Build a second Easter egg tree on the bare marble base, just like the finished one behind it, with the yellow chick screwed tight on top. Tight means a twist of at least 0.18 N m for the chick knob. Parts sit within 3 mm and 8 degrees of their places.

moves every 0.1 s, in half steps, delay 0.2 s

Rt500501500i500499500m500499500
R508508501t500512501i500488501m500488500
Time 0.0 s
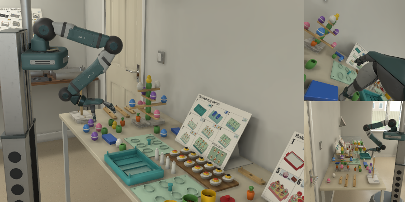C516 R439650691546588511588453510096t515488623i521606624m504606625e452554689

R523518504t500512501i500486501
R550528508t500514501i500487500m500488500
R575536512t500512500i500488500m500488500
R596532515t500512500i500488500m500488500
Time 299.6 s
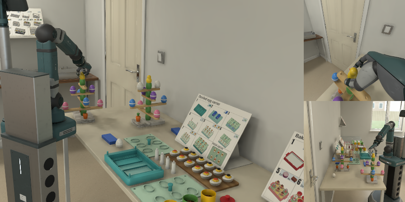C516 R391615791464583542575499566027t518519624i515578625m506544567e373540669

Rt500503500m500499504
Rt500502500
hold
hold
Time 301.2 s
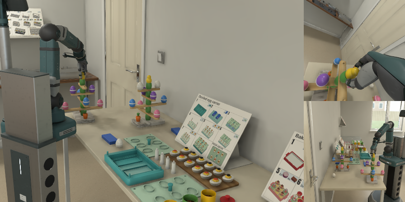C516 R392616791499600501520499598017t515525625i515573626m506543573e375540678

R498506500500502502500t501514496i502484496m500500499
R500506500501510506500t502523493i503475493m500500497
R500504500502518512500t503526491i504473491m500500497
R502504498505524517500i504474492m500500497
R503504495507530519500m500500497
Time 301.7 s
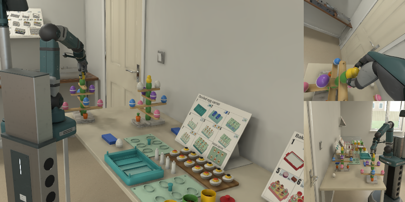C516 R392616791496600501524500597014t514527624i515570625m506543571e375540678

R504504497507530521500m500500497
R504504497509530521500t507524492m500500497
R503504495511530520500
R503504495511530520500t510524492m500500497
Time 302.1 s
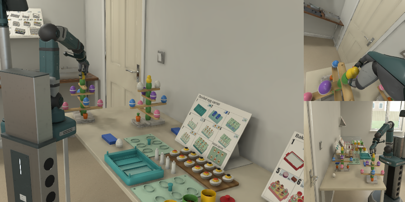C516 R392616791483598508542500591013t510528624i516570625m506543567e375540676

R503504495514530522500
R505504495516530522500
R505506495518528522500t514523492m500501499
R505506495517526520500
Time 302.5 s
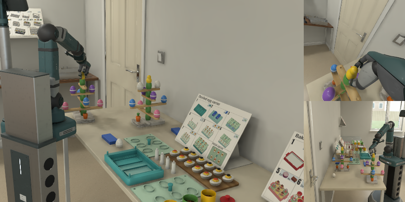C516 R392616790472594521560500580012t508530623i516571625m506543564e374539673

R505506495517524518500t516522493m500502499
R504506497515520516500
R502504500510512511500
hold
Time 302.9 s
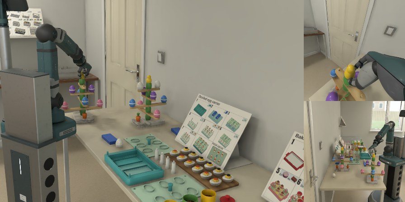C516 R392617790465586537573500569011t512530623i516569625m506545562e373540669

Rt504519493i503482494
Rt498510496
R500500500500500500500t498511496i502489496
Rt498513495i502488495
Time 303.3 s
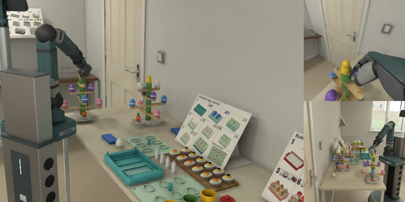C516 R392617790464584540575500566000t520543620i517553621m506545562e373540668

Rt499514495i502487495
Rt499510497i502490497
Rt498506498i501493498m500499501
R499502504t498501499i501498499m500499503
Rt497488502i499510502m500499504
Rt497477503i498521503m500498508
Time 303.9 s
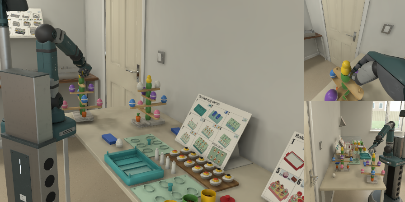C516 R392617789465585540575500567000t519543621i517553623m506545562e373540668

Rt497477502i498524503m500499505
Ri499521502m500500503
Rt500494500i500509500m500500502
Ri500501500m500500504
